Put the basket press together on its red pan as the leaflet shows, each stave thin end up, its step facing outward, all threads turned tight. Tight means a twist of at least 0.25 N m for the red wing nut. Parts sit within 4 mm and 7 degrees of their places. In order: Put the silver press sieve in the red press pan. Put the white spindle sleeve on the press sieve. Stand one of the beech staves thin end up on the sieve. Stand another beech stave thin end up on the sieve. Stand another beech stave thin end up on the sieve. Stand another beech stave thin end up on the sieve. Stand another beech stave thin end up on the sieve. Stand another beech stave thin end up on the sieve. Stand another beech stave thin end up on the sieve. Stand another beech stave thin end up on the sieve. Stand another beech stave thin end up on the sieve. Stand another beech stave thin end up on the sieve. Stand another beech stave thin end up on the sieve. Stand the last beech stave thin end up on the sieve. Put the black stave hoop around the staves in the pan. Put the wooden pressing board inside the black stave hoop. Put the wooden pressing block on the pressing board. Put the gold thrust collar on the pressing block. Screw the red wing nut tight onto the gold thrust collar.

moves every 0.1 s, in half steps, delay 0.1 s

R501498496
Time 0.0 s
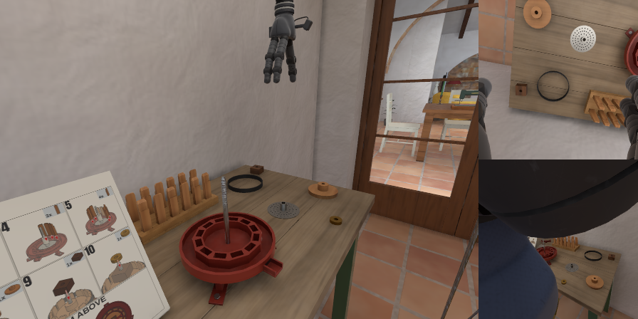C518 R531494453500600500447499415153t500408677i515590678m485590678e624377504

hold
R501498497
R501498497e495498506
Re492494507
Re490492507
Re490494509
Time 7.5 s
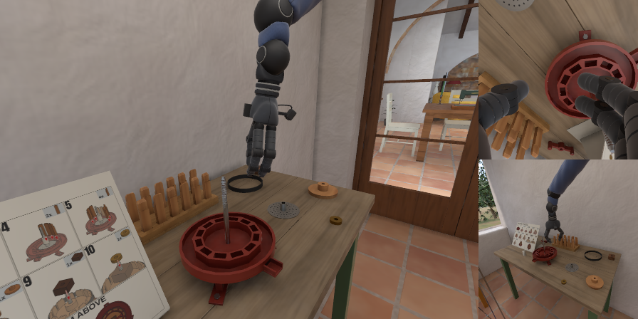C518 R504551396479598496519500402054t500455677i515531678m485531678e593405454

R563572577498484508500i500499500m500499500
R561572573498484508500t500505499i500495499m500495499
R559572571498486508500t500503500i500499500m500499500
R555570566498486508500t500505499i500497499m500497499
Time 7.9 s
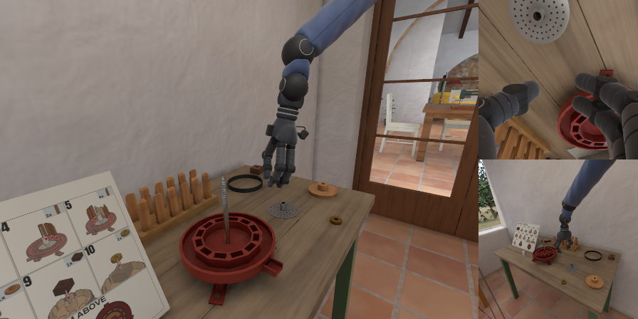C518 R517568413475596491531499405039t500467677i515528678m485528678e617417455

R549568558498488506500t500510497i500493498m500493498
R536558540500492504500t500501500i500499500m500499500
R519542521500494504500t500499501i500503501m500503501e498516498
R508522508t500497502e498512500
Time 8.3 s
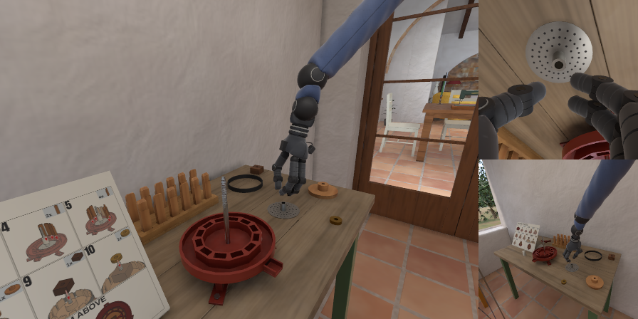C518 R527583425472595488539499408027t500474675i515523677m485523677e625423454

Re500510498
hold
hold
R498516494502502500500
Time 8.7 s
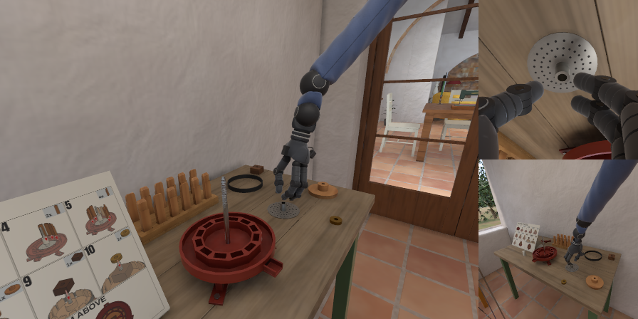C518 R529586427472595487540500408034t500471677i515527678m485527678e626424454

R496534494e466514504
R496542494e466526502
R500536498e480522501
R502520496e484512501
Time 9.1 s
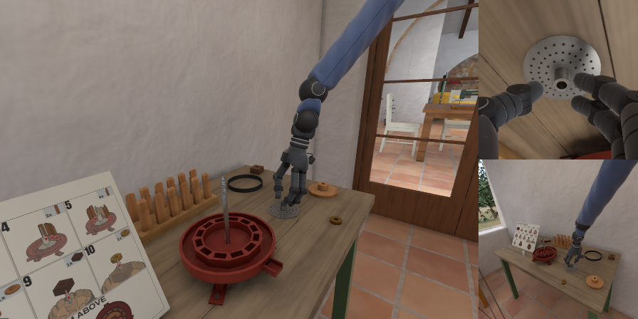C518 R527592426472595488539500408034t500471677i515527678m485527678e621427455

Re496506500
hold
hold
hold
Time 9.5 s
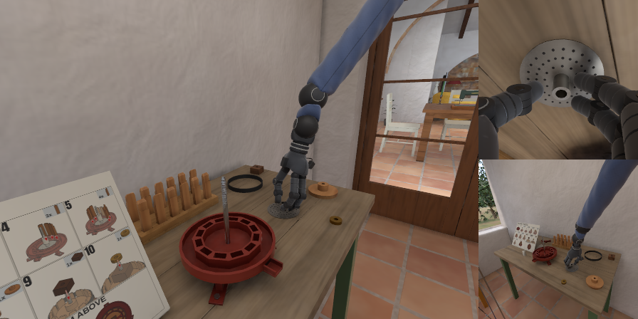C518 R528595426472595488539500408034t500471677i515527678m485527678e619429455

hold
R500496498
R500494496
hold
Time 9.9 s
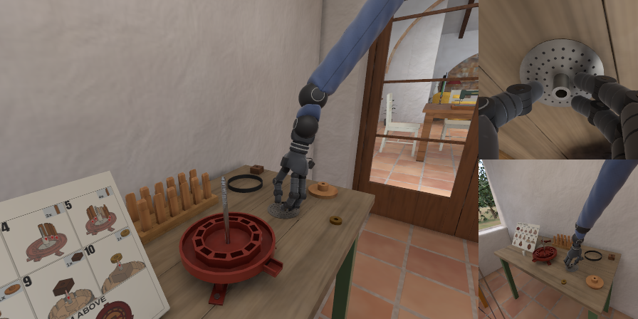C518 R527595426472595488539500408034t500471677i515527678m485527678e619429455

hold
hold
Rt500509500i500492500m500492500
Rt500512500i500489500m500489500
Rt500512500i500488500m500488500
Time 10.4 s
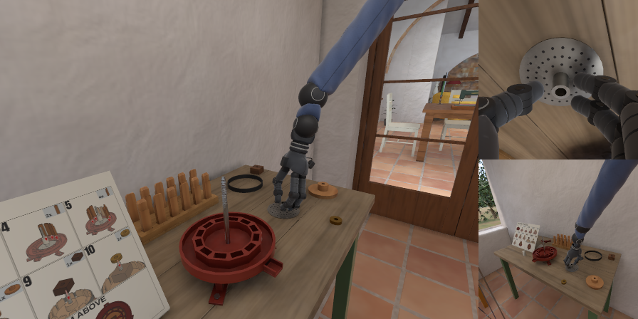C518 R527595426472595488539500408030t500473677i515526678m485526678e619429455

Rt500504499i500498500m500498500
Rt500508496i500494497m500496498
Rt500513493i500490495m500493496
R502486496t500512495m500492497
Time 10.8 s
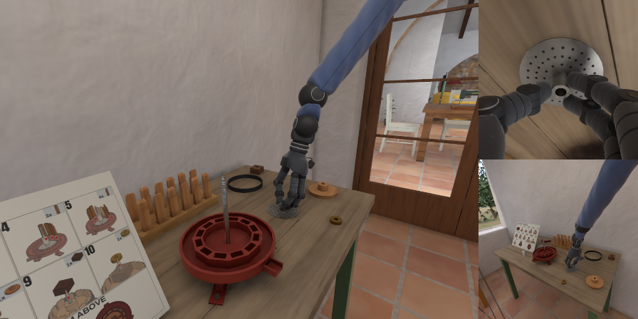C518 R527595426472595488539500408013t500482676i515519678m485517677e619429455

R502464494t500513494i500487495m500493497
R493434480t500511495m500495498e552498494
R484404457t500510496i500487496m500496499e558500491
R477386435t500512495i500485495m500495498e544492494
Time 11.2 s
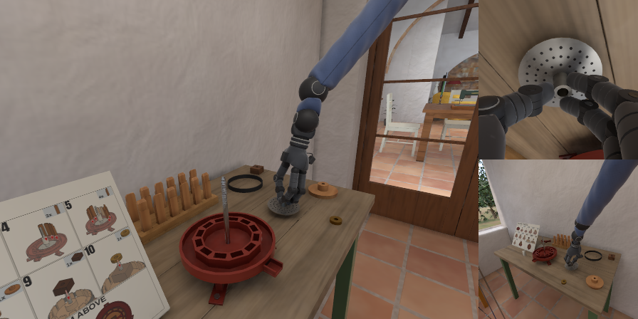C518 R527591425472595488539500408009t500485675i515519677m485513676e625428454

R464384420t500514494i500484494m500493497
R458394410t500516493i500482493m500491497
R456400404m500492497
R458404402
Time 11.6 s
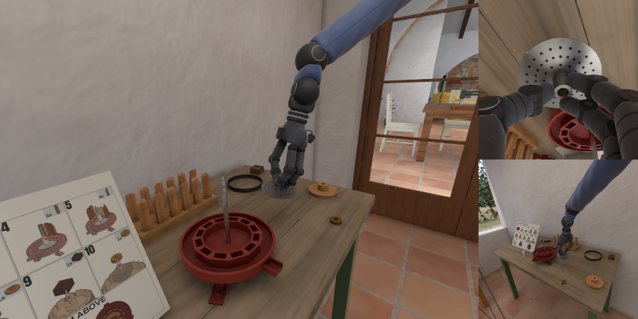C518 R522568412471595489539501408008t500485675i515519678m485512675e630426453

R460406402t500515494
R462408406
R462412408t500514494i500483493m500494498e432484509
R468426421e434482505
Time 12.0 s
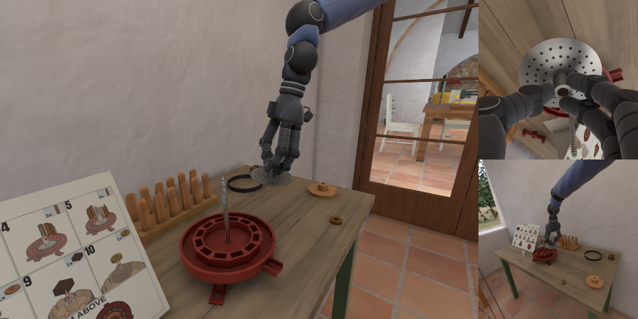C518 R512546390471595489539501408008t500485675i515519678m485512676e621425455

R475444441t500513495i500484494e450486504
R486466463e472492503
R495484482t500512495m500495498
R500492494498500500500
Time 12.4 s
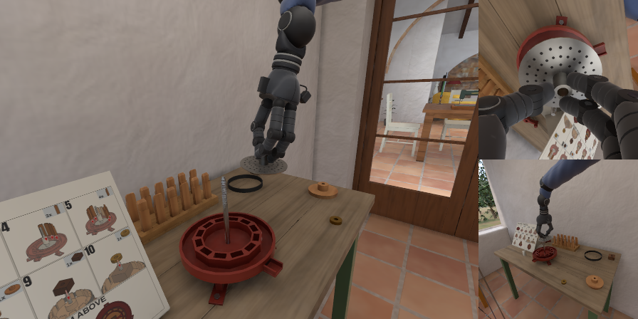C518 R507535377471595489539501408008t500485675i515519678m485512676e608422455

Rt500511495i500485494m500496498
hold
R492496492
R473496487498498498500
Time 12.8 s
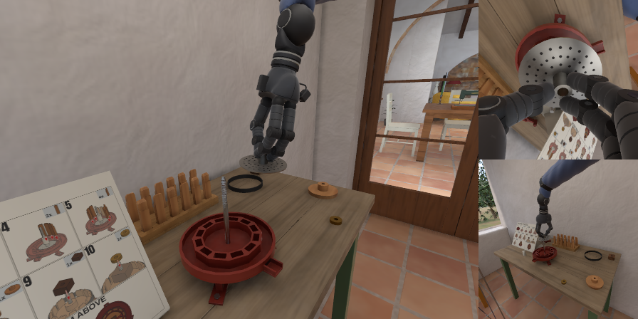C518 R507534377471595488539500408008t500485675i515519678m485512676e608422455

R449496482496498494500
R425498479496500492500
R415498476496500490500e400494492
R417500476494500492500e405492484
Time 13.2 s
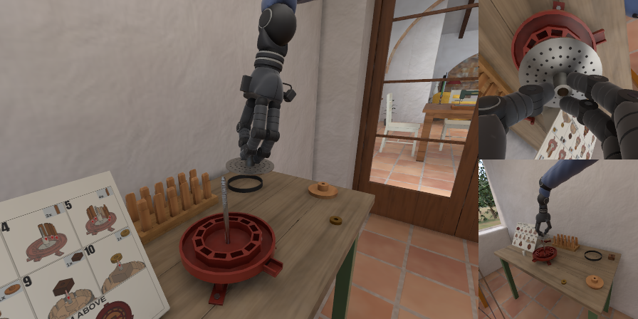C518 R497534374475596485540496408008t500485675i515519678m485512676e595421455

R439504481496500494500
R471516489
R494522494
R502522496
